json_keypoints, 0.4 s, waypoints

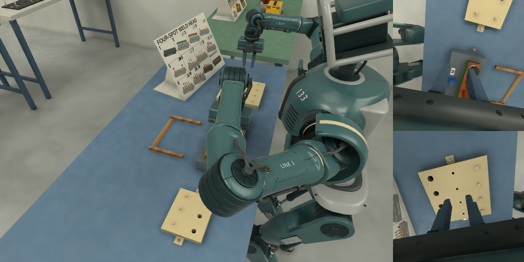R 347 -399 142, 0 0 -100, -100 0 0, 28. L 293 171 190, 0 -1 -100, 100 1 0, 33. Base. Camera 184 723 736, 26 -69 -68, -94 -35 -1
{"right": {"points": [347.5, -399.6, 261.6, 371.0, -399.4, 141.5, 323.1, -399.5, 141.7]}, "left": {"points": [293.1, 171.5, 309.8, 320.0, 171.0, 189.9, 267.0, 170.6, 189.7]}, "base": [0.0, 0.0, 0.000]}

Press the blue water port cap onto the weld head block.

{"right": {"points": [347.6, -399.4, 261.6, 371.2, -399.4, 141.6, 323.3, -399.4, 141.7]}, "left": {"points": [293.1, 200.7, 321.8, 319.6, 201.0, 201.8, 266.6, 200.6, 201.9]}}
